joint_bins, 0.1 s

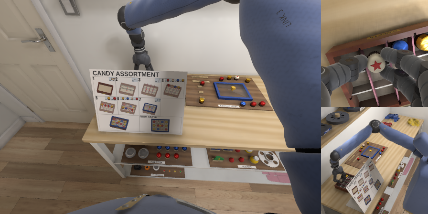R joints 114 -6 -120 75 -69 31 -87, 806 186 64, -2 -8 -100, -23 -97 8, 17, tips 0 -21 176, 15 18 178, -15 19 178. Torso joints 521. Base. Camera 135 8 554, 66 8 -75, 11 -99 0

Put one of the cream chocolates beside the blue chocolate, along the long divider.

128 128 128 128 128 128 128 4 128 128 128 128 128 128 128 128 128 128 128 128 128
